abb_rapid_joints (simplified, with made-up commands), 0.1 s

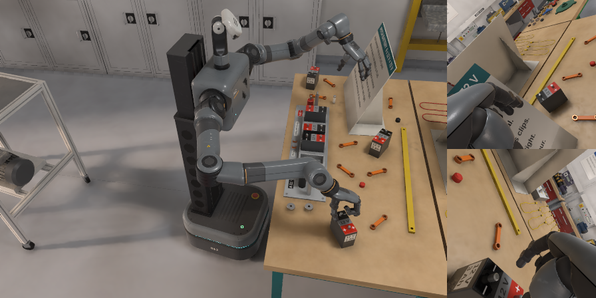R joints 40 80 -41 102 64 -48 2, 658 -392 124, 20 -28 -94, 88 48 4, 37, tips 17 10 124, 27 83 125, 6 43 75, -13 40 66. L joints 43 62 -7 118 72 -97 26, 559 254 299, -1 0 -100, -94 34 1, 96, tips 17 13 122, 29 -106 123, 6 -107 125, -18 -107 121. Torso joints 580. Base. Camera 624 -1269 1229, -31 66 -68, 93 37 -7
T_ROB_R: MoveAbsJ [39.6,80.4,-41.5,101.5,64.2,-47.8,2.2], v10, fine, tool0;
T_ROB_R: g_MoveTo 37.1;
T_ROB_R: Set_thumb [16.7,9.5,123.7];
T_ROB_R: Set_index [26.9,83.1,124.7];
T_ROB_R: Set_middle [5.6,43.3,74.6];
T_ROB_R: Set_ring [-13.1,40.2,66.4];
T_ROB_L: MoveAbsJ [43.0,62.1,-6.8,118.1,71.6,-97.0,25.6], v10, fine, tool0;
T_ROB_L: g_MoveTo 96.0;
T_ROB_L: Set_thumb [16.9,12.7,122.0];
T_ROB_L: Set_index [29.1,-106.0,123.5];
T_ROB_L: Set_middle [5.6,-106.9,124.6];
T_ROB_L: Set_ring [-18.0,-107.0,121.0];
Set_torso [580.0];
Set_base [0.0,0.0,0.0];

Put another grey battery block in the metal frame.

T_ROB_R: MoveAbsJ [38.2,79.7,-41.8,101.0,62.5,-46.2,3.2], v80, fine, tool0;
T_ROB_R: g_MoveTo 37.6;
T_ROB_R: Set_thumb [16.7,9.0,123.7];
T_ROB_R: Set_index [26.8,83.4,125.0];
T_ROB_R: Set_middle [5.6,43.4,74.0];
T_ROB_R: Set_ring [-13.3,40.3,65.8];
